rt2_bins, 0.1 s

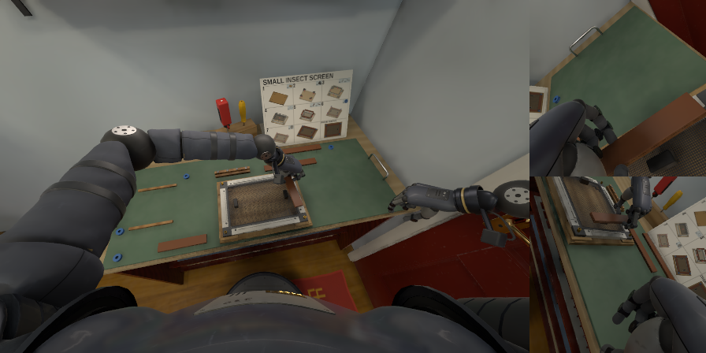R 334 -407 957, 0 0 -100, 62 78 0, 14, tips 15 26 124, 16 68 125, 6 43 74, -10 40 66, -21 39 60. L 493 -92 891, 0 5 -100, -25 97 5, 15, tips 17 -26 107, 17 -67 108, 6 -45 63, -10 -43 56, -22 -42 51. Base. Head 0 55. Camera 122 -1 1456, 57 0 -82, 0 -100 0

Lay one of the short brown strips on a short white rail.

0 128 128 128 128 128 128 216 128 128 128 128 128 128 128 128 128 128 128 128 128 128 128 126 123 122 128 127 123 255 128 128 128 128 128 128 128 128 128 128 128 128 128 128 128 128 128 128 128 128
